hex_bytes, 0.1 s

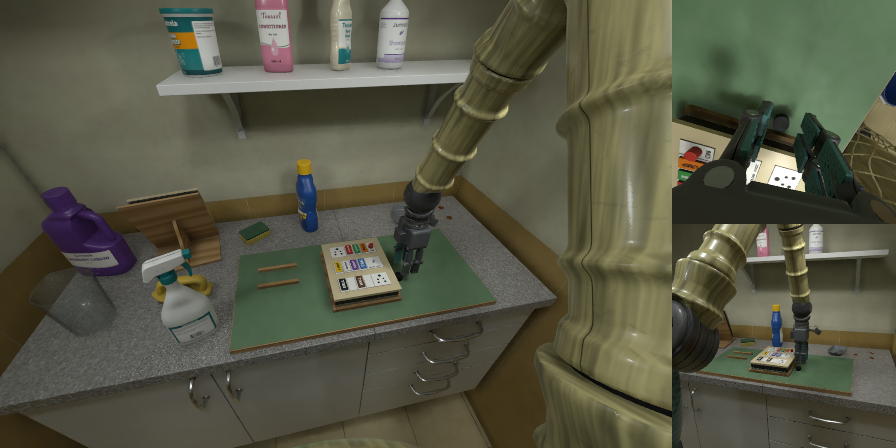R 205 577 558, -1 100 -1, 25 -1 -97, 40. Base. Head -15 38. Camera 658, 0 61 79, 100 0 0

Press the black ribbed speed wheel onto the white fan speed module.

800800800800800800A4E800800800800800
